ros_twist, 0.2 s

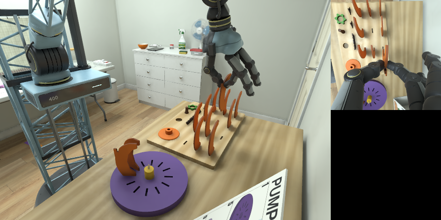R 766 304 267, 8 25 -97, 100 2 9, 0, tips 0 -13 175, 30 96 176, 0 9 178, -30 96 176. Camera 1031 -282 475, -60 66 -46, 74 67 -1

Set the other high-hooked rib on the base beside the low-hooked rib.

twist: {linear: {x: -0.074, y: -0.147, z: 0.074}, angular: {x: 0.00, y: -0.01, z: -1.07}}
gripper: {position: 0.000}
thumb: {thumb_x: 0.000, thumb_y: 0.000, thumb_z: 0.000}
index: {index_x: 0.000, index_y: 0.000, index_z: 0.000}
middle: {middle_x: 0.000, middle_y: 0.000, middle_z: 0.000}
ring: {ring_x: 0.000, ring_y: 0.000, ring_z: 0.000}
